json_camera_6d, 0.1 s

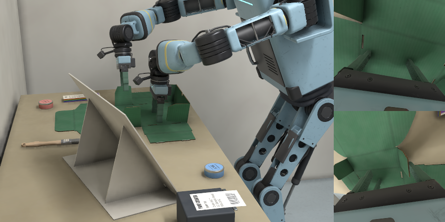R -163 -91 2052, 5 100 8, -16 -7 98, 98. L -37 12 1951, -7 95 31, -18 -32 93, 99. Base. Camera 671, -1 -94 -33
{"right": {"position": [-0.163, -0.091, 2.052], "rotation": [-0.986, 0.067, -0.155, -0.160, -0.074, 0.984], "gripper": 0.098}, "left": {"position": [-0.037, 0.012, 1.951], "rotation": [-0.980, -0.011, -0.197, -0.183, -0.323, 0.929], "gripper": 0.099}, "base": [0.000, 0.000, 0.000]}

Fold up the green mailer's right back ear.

{"right": {"position": [-0.160, -0.081, 2.031], "rotation": [-0.986, 0.062, -0.156, -0.162, -0.102, 0.982], "gripper": 0.076}, "left": {"position": [-0.035, 0.026, 1.954], "rotation": [-0.981, -0.010, -0.192, -0.178, -0.322, 0.930], "gripper": 0.100}, "base": [0.000, 0.000, 0.000]}
